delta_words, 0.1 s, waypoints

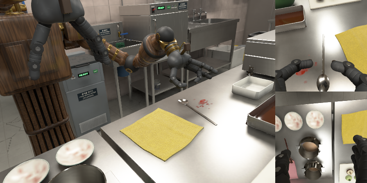R -153 106 396, 0 100 0, 80 0 60, 126, tips 0 -75 145, 23 74 147, 0 74 147, -23 74 147. L 181 291 651, 34 70 -63, -92 11 -37, 33, tips 0 28 129, 23 -102 129, 0 -23 131, -23 -102 129. Camera 389, -3 42 91, 100 8 0

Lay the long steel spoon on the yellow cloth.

R left 1 down 1 near 2 L right 2 down 42 near 4 ccw 1 tipright 1 close 4t500497500i500500500m500500500r500500500
